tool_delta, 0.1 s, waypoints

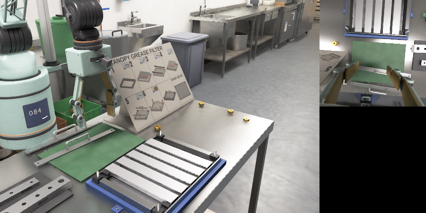R -216 437 898, 2 100 0, -66 2 -75, 111. Base. Camera 1422, 0 41 91, 100 0 0

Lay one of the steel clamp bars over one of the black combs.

R404540499500497502499 B500501500
